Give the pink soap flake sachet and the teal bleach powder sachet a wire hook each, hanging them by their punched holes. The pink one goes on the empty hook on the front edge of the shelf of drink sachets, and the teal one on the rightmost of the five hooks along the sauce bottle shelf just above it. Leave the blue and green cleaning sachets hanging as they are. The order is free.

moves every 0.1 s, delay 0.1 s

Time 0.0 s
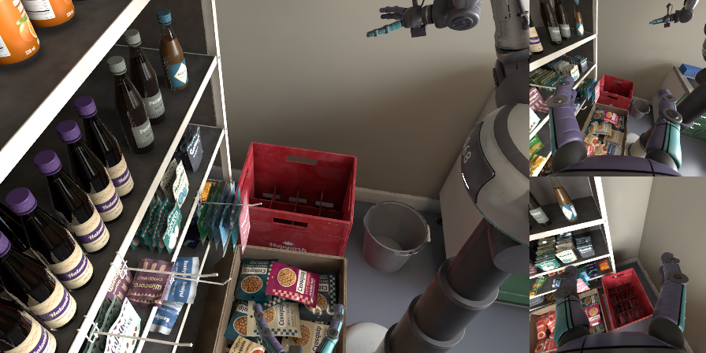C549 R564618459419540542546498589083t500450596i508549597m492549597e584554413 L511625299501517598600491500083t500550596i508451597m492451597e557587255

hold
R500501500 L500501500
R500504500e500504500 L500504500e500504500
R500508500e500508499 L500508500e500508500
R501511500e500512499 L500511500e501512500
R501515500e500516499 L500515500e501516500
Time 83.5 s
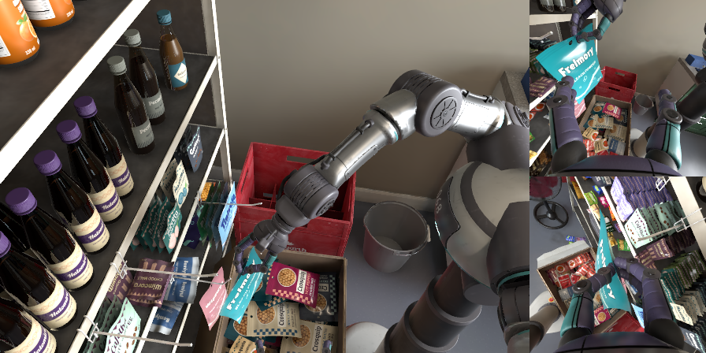C549 R492654329439572466424461552000t500495596i508502595m492505596e562604373 L512657299501518598600491500083t500550596i508451597m492451597e557618255

hold
hold
hold
hold
hold
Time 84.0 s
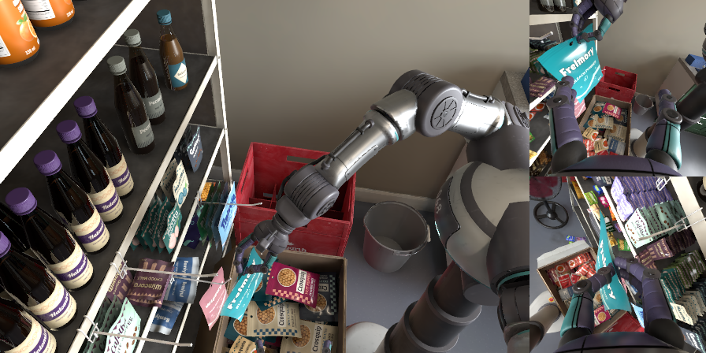C549 R493654329439572466424461552000t500495596i508502595m492505596e562604373 L512657299501517598600491500083t500550596i508451597m492451597e557618255

hold
hold
hold
hold
hold
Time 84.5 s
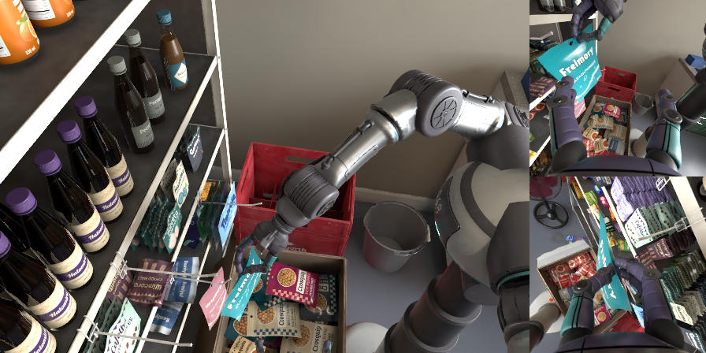C549 R493653329439572466424461552000t500495596i508502596m492505597e562604373 L512657299501517598600491500083t500550596i508451597m492451597e557618255

hold
hold
hold
hold
hold
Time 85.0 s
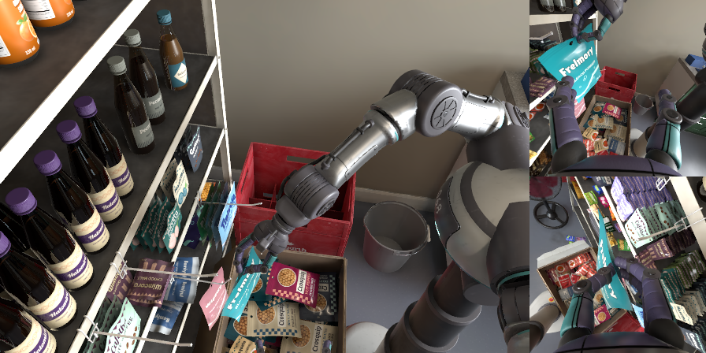C549 R493653329439572466424461552000t500495596i508502596m492505597e562604373 L512657299501517598600491500083t500550596i508451597m492451597e557618255

hold
hold
hold
hold
hold
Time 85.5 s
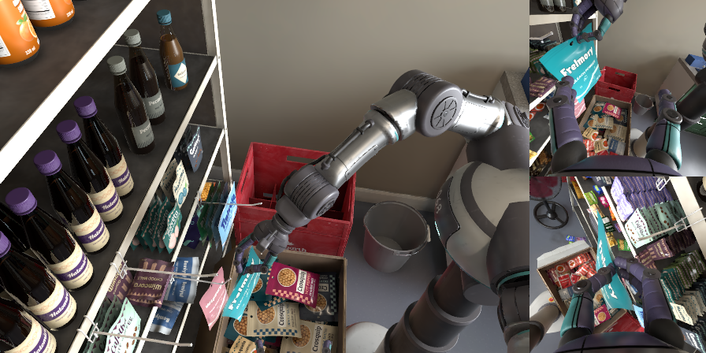C549 R493653329439572466424461552000t500495596i508502596m492505597e562604373 L512657299501517598600491500083t500550596i508451597m492451597e557618255

hold
hold
hold
hold
hold
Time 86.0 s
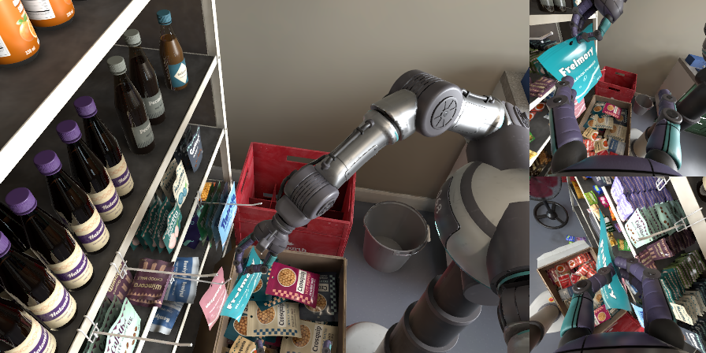C549 R493653329439572466424461552000t500495596i508502596m492505597e562604373 L512657299501517598600491500083t500550596i508451597m492451597e557618255

hold
hold
hold
hold
hold
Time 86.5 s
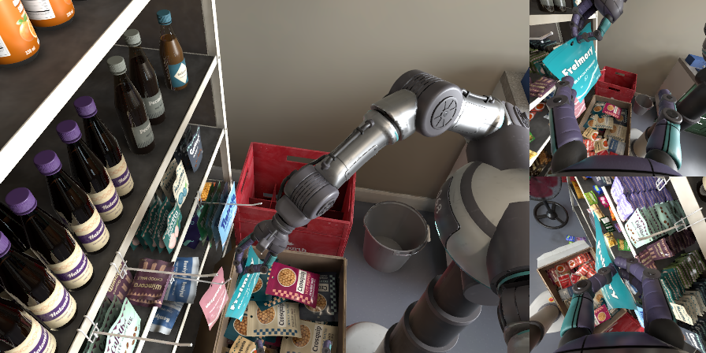C549 R493653329439572466424461552000t500495596i508502596m492505597e562604373 L512657299501517598600491500083t500550596i508451597m492451597e557618255

hold
hold
hold
hold
hold
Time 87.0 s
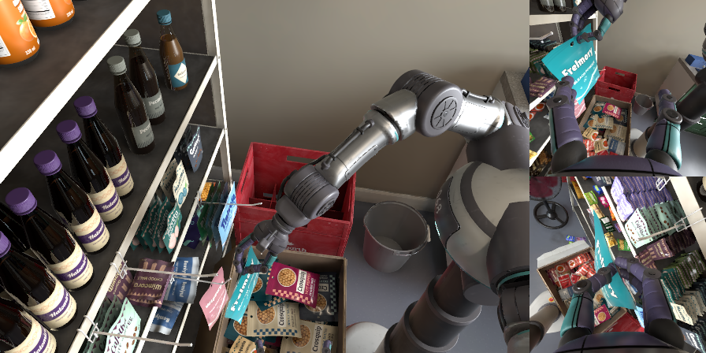C549 R493653329439572466424461552000t500495596i508503596m492505597e562604373 L512657299501517598600491500083t500550596i508451597m492451597e557618255

hold
hold
hold
hold
hold
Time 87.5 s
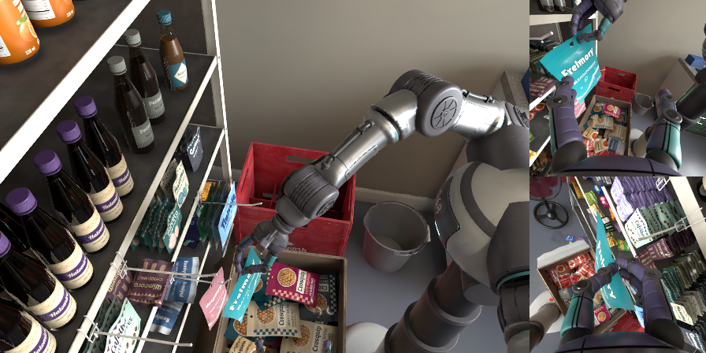C549 R493653329439572466424461552000t500495596i508503596m492505597e562604373 L512657299501517598600491500083t500550596i508451597m492451597e557618255

Rm500496499
hold
hold
hold
hold
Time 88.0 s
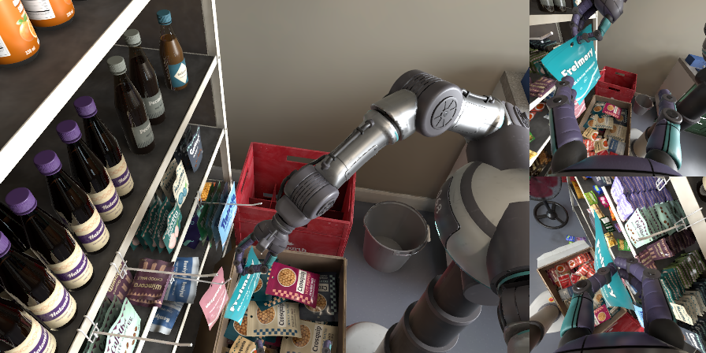C549 R493653329439572466424461552000t500495596i508502595m492504597e562604373 L512657299501517598600491500083t500550596i508451597m492451597e557618255

hold
hold
hold
hold
hold
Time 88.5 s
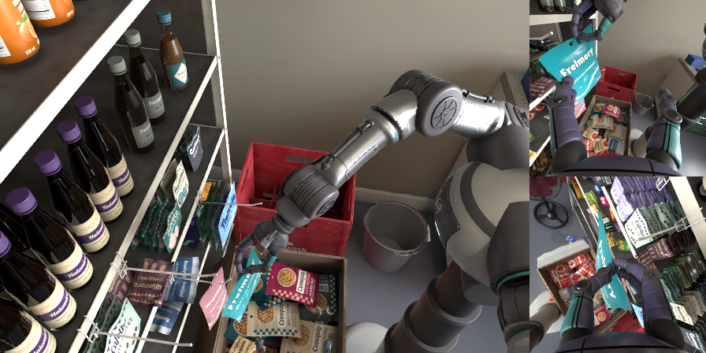C549 R493653329439572466424461552000t500495596i508502595m492504597e562604373 L512657299501517598600491500083t500550596i508451597m492451597e557618255

hold
hold
hold
hold
hold
